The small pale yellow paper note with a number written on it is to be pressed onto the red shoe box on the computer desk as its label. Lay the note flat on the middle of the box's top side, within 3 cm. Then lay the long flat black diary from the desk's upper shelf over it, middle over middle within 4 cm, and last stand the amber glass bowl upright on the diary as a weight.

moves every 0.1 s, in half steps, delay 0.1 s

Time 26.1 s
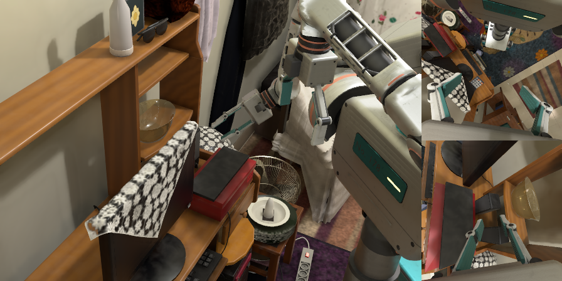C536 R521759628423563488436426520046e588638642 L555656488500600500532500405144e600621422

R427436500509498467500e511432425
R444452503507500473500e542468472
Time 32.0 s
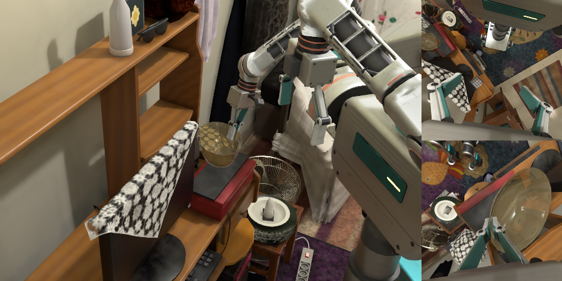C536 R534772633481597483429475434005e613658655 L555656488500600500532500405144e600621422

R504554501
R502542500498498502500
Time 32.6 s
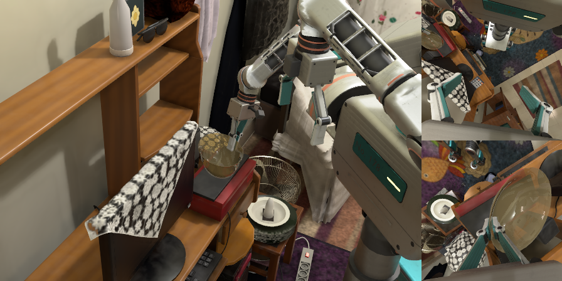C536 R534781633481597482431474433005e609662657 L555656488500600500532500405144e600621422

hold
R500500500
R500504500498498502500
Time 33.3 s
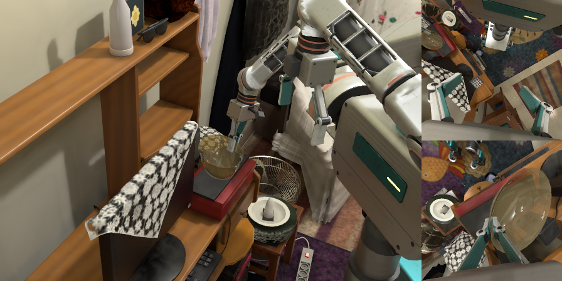C536 R534783633481596482431474432005e608663658 L555656488500600500532500405144e600621422

R500498500
R502496498
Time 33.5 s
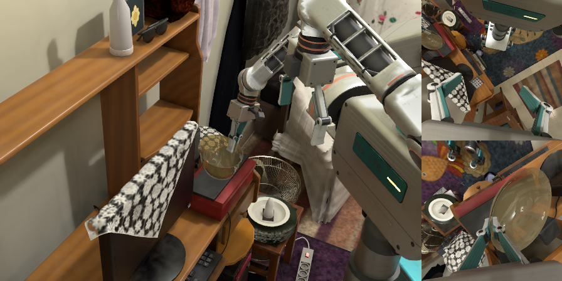C536 R534783633480596481432473432005e609664658 L555656488500600500532500405144e600621422

hold
hold
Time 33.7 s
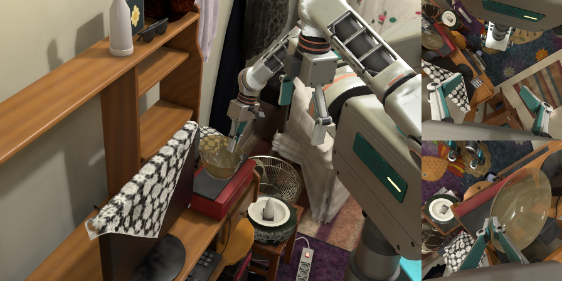C536 R534783633481596482431474432005e608663658 L555656488500600500532500405144e600621422

hold
hold
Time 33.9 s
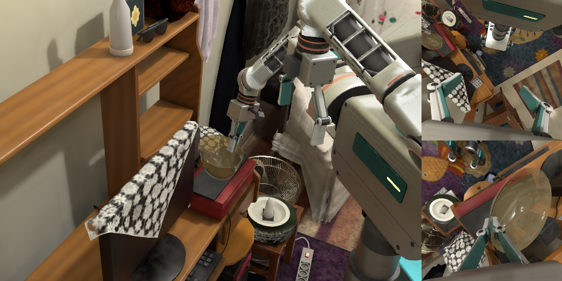C536 R534782633481596482431474432005e609663658 L555656488500600500532500405144e600621422

R500498500498500500530
R500500500500500498500
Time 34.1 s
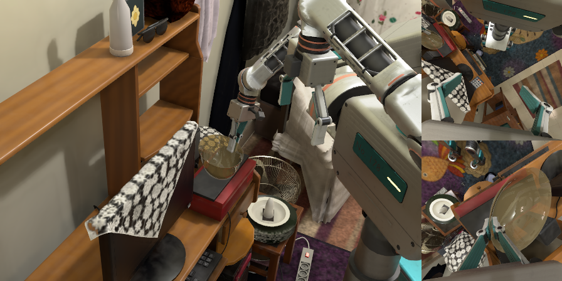C536 R534782633481596482431474432005e609663658 L555656488500600500532500405144e600621422

R500500498
hold
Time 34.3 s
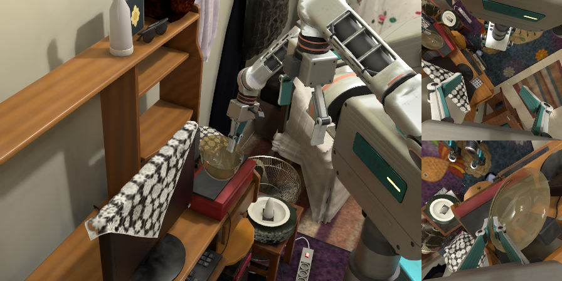C536 R534782633482597482431474432029e608663658 L555656488500600500532500405144e600621422

hold
hold
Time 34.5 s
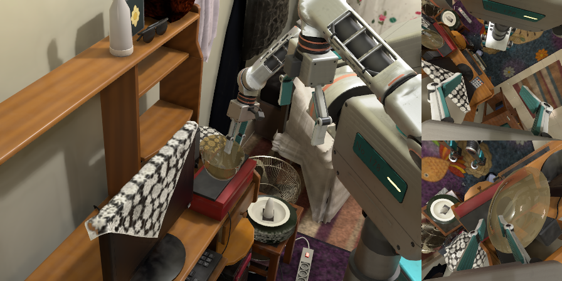C536 R534782633482597482431474432036e608663658 L555656488500600500532500405144e600621422

hold
R502492502
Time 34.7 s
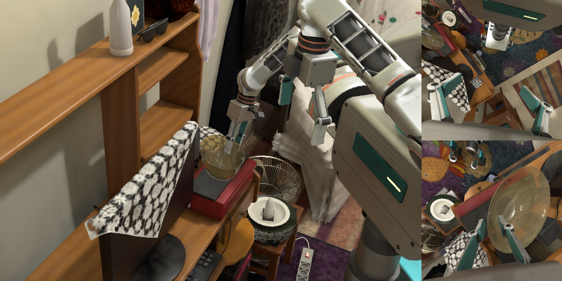C536 R534782633482597482431474432036e608663658 L555656488500600500532500405144e600621422

R503480505
R508454510
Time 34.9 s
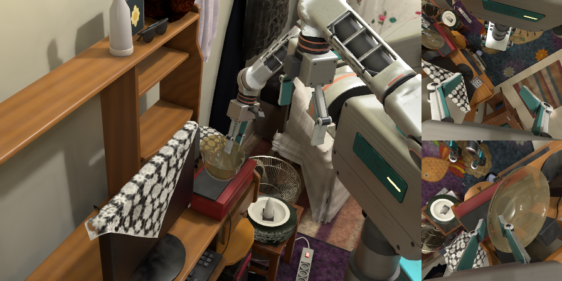C536 R535781633482597482431474432036e609663658 L555656488500600500532500405144e600621422

R514426513
R513414525
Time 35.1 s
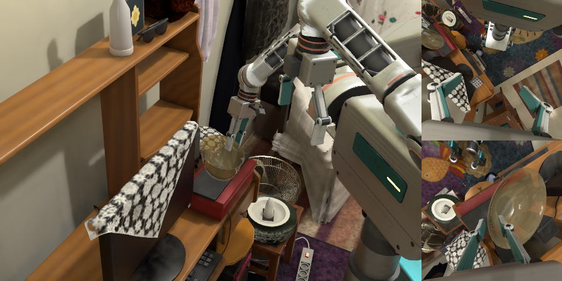C536 R535776634482597482431474432036e612660656 L555656488500600500532500405144e600621422

R506418540
R499432559e545494490
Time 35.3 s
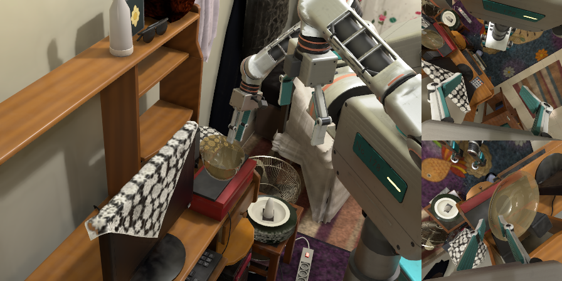C536 R536769637482597482431475432036e617657654 L555656488500600500532500405144e600621422

R493446576
R492456584
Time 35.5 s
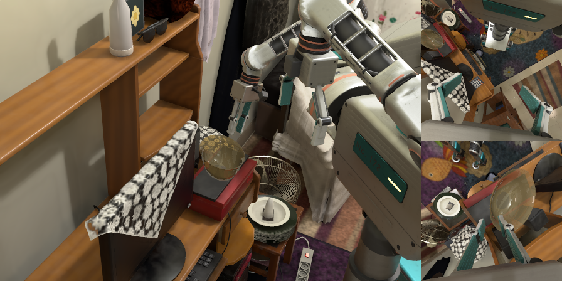C536 R536764643482597482431474432036e620657654 L555656488500600500532500405144e600620422

R494464584
R492466580
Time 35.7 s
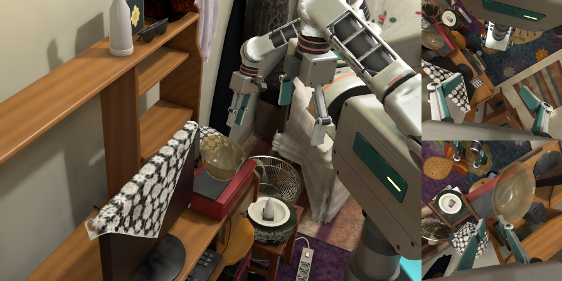C536 R535762648482597482431474432036e621658654 L555656488500600500532500405144e600620422

R494466572
R495472556
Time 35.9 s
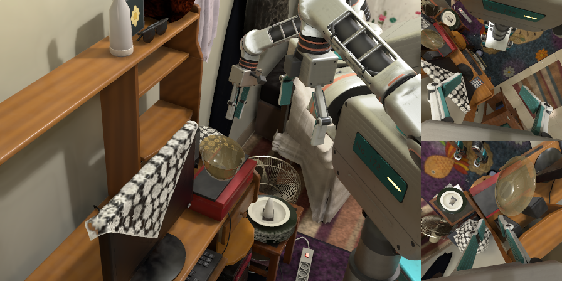C536 R535758656482597481431474432036e621659654 L555656488500600500532500405144e600620422

hold
R499492514
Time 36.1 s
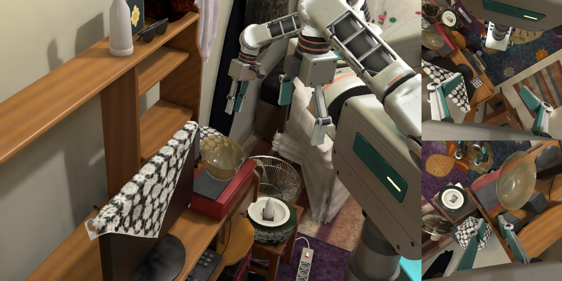C536 R534756660482597481431474432036e621659654 L555656488500600500532500405144e600620422

hold
R500500502500500500500
